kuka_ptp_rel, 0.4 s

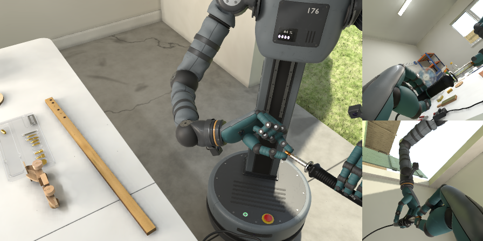R joints 32 25 -23 81 -43 65 31, 498 -13 213, 62 79 0, -68 53 51, 0, tips 15 33 124, 17 52 126, 6 44 68, -10 41 60, -21 40 55. L joints 58 56 -67 104 151 11 -83, 577 96 219, 69 -44 -57, -45 37 -82, 15, tips 15 -30 124, 21 -61 125, 4 -60 126, -13 -59 121, -28 -57 109. Torso joints 636. Camera 1064 -104 771, -73 -17 -67, -22 98 0

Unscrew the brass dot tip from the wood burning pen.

R: PTP_REL {A1 7.66, A2 5.67, A3 -4.54, A4 5.84, A5 -15.64, A6 2.75, A7 -11.30}
L: PTP_REL {A1 -0.09, A2 -0.01, A3 0.07, A4 0.00, A5 -0.06, A6 -0.01, A7 0.00}
L: GRIP(0.8)
